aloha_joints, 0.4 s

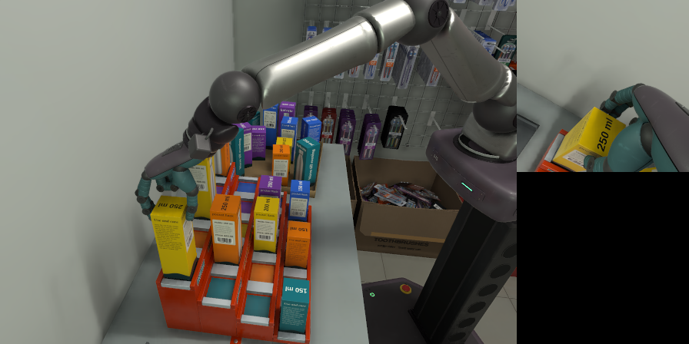R joints -4 55 16 51 -35 43 49, 795 126 306, 4 13 -99, 95 -31 0, 48, tips 15 14 124, 23 76 125, 6 77 125, -10 40 64, -21 39 58. Torso joints 798. Base. Camera 731 596 721, -16 -80 -59, -98 18 1
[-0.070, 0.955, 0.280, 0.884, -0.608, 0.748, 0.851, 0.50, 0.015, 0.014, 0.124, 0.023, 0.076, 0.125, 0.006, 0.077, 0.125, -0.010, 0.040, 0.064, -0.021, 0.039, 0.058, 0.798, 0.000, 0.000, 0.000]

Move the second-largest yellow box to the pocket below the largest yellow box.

[-0.067, 0.932, 0.292, 0.856, -0.592, 0.796, 0.823, 0.34, 0.017, 0.032, 0.122, 0.022, 0.065, 0.123, 0.006, 0.067, 0.123, -0.010, 0.040, 0.060, -0.021, 0.039, 0.054, 0.798, 0.000, 0.000, 0.000]
